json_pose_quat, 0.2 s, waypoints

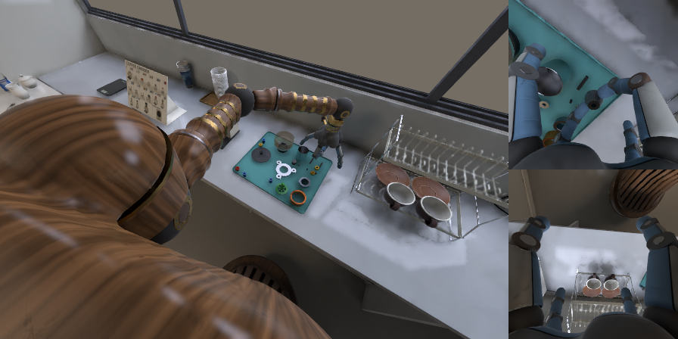R 365 -470 1302, 0 0 -100, 61 79 0, 195, tips 0 -110 179, 109 0 179, 0 109 179, -109 0 179. L 780 92 951, 0 0 -100, 99 -16 0, 29, tips 0 24 162, 116 0 177, 0 -24 163, -117 0 177. Base. Camera 96 39 1653, 47 33 -82, 57 -82 0
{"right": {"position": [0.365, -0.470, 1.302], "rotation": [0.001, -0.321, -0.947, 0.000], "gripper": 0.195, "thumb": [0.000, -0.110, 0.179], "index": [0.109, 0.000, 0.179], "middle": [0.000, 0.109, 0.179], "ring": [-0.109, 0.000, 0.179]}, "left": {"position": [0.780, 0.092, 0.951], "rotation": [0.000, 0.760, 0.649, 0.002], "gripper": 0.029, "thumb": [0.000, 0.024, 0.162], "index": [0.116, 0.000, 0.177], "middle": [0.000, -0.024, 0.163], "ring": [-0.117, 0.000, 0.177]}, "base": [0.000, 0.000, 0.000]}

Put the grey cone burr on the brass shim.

{"left": {"position": [0.777, 0.107, 0.997], "rotation": [-0.001, 0.748, 0.664, 0.000], "gripper": 0.014, "thumb": [0.000, 0.017, 0.157], "index": [0.117, 0.000, 0.177], "middle": [0.000, -0.013, 0.156], "ring": [-0.115, 0.000, 0.177]}}
